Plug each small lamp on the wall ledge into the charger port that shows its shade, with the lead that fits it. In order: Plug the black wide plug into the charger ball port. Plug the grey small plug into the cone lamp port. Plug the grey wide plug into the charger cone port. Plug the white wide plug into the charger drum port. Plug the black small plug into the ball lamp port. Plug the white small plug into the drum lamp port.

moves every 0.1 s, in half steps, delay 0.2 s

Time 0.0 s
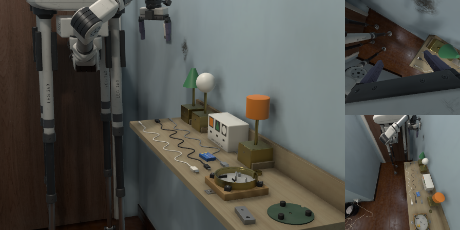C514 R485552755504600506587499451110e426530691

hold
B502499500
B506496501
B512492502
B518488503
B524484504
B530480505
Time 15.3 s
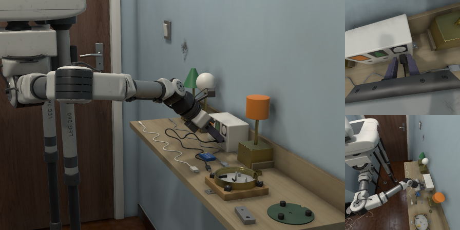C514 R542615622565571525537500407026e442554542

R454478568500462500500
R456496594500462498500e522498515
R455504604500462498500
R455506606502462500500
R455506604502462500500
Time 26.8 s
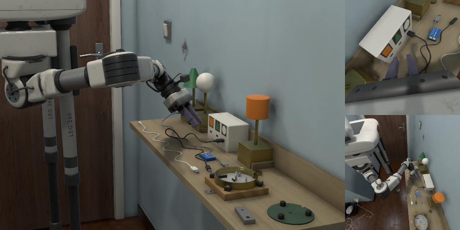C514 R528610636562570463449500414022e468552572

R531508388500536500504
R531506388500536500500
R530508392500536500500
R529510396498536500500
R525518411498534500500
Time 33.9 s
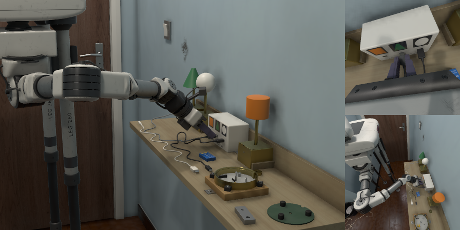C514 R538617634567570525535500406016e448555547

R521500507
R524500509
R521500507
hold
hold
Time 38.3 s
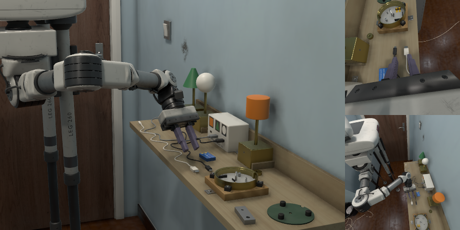C514 R518614585532572438411501455026e450551549

R499510492500510500500
R502504498
hold
hold
hold
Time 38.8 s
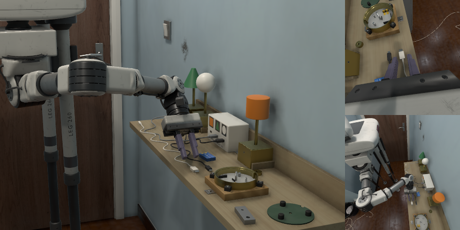C514 R518617582524572435406500466026e451553550

hold
R505510491500498500500
R511518482500496500500
R513526478500496500500
R511530480
R508526487500498500500
R503518493
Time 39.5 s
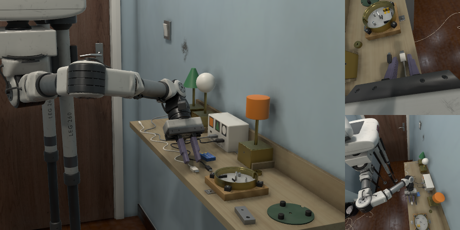C514 R519621579525572435407500464026e450555548

hold
R500504500
hold
R500506500500500500474
hold
hold
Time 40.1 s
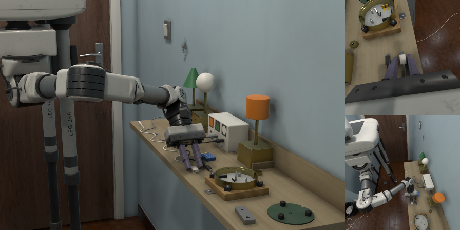C514 R520624577526571435407500463026e450556548

hold
hold
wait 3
R504488501502494500500
R504468501502486500500
R504438501502478500500
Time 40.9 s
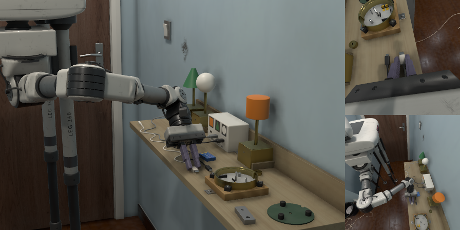C514 R520624577525571435407499463016e450556548

R503418506500470498500
R504418516500466498500
R504432526500462500500
R504452540500462500500e476496486
R504470550500462500500e488516486
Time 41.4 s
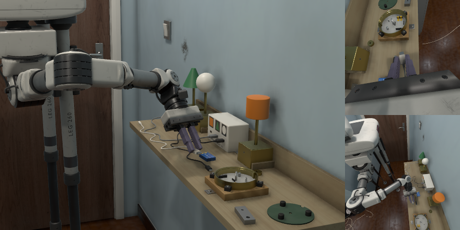C514 R521607579540572443418500442016e440545544

R503490562500462500500
R500504569500460500500
R499512575500460498500
R501514575500462498500
R501514575500462500500
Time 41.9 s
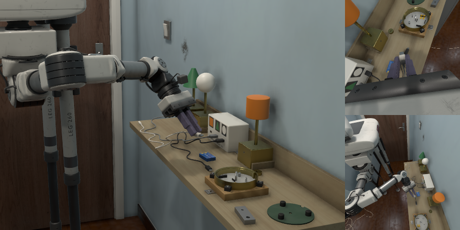C514 R522602594557572461444500417016e439548543

R499514575500460500500
R497512575502460500500
R497512575502462500500
R497514575500462500500
R498514577500460500500
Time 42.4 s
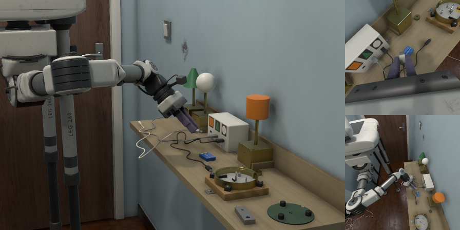C514 R522606614568572483475500403016e443552544

R498514577500460500500
R497514575502462500500e518510511
R505518572502462500500
R514522565500464500500
R524528549500470500500
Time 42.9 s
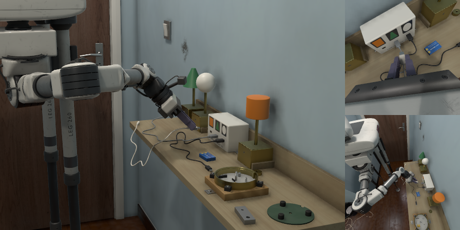C514 R522610634569572507510500400016e449555547

R531528532502476500500
R529524518502484500500
R522518511500490498500
R511510506500494498500
hold
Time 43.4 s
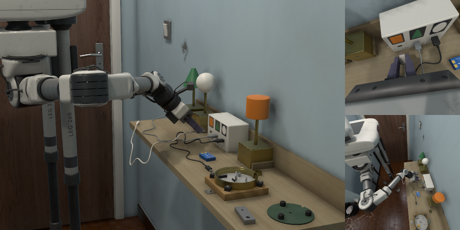C514 R529617644566572523533500405016e453561550

hold
hold
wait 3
R506500501
R511498504
R511500504
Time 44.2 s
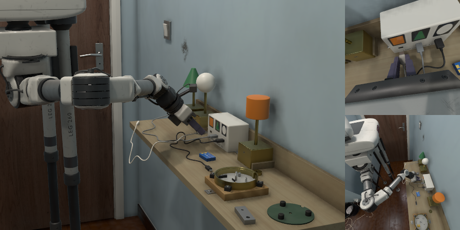C514 R530617644566571523533500406016e453561550

R509500503
R509500503
R509500503
R509500503
R509500503
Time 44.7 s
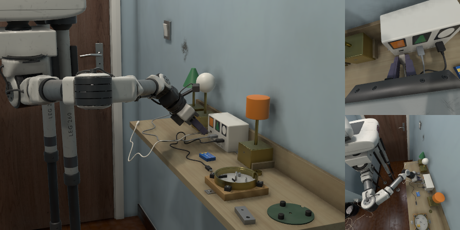C514 R532617645566572523534500406016e455561551

R513500504
R517500507e510494511
R521500507
R526500508
hold
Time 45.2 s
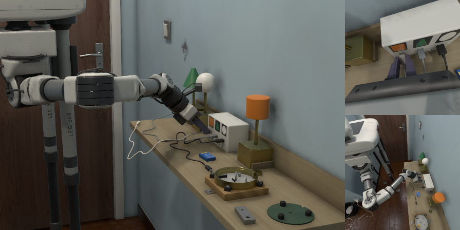C514 R534617646565572523533500406016e456560553

R517500505
hold
hold
hold
hold
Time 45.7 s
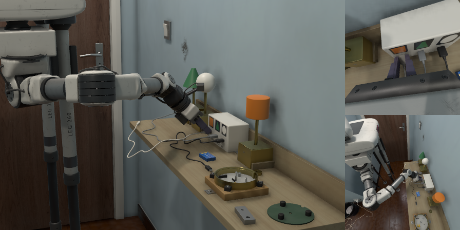C514 R535617646565573523533500406016e456560553

hold
R509500503
R500500500
R498500498
hold
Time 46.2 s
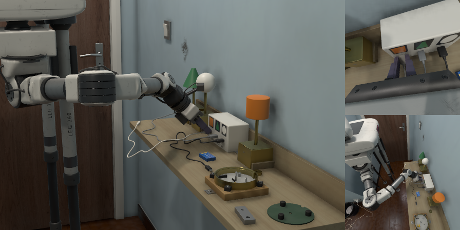C514 R535617646565572523533500406016e456560553

hold
R498500500500500500510
hold
hold
hold
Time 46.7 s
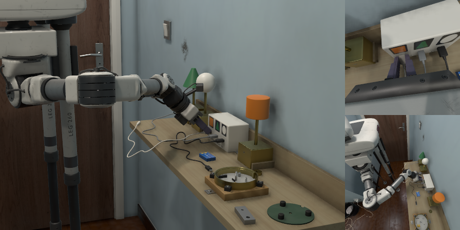C514 R535617646566572523533500406024e456561552

R500498500
R495490497500506500500
R489478492500512500500
R481466483500522500500
R479462471500532500500
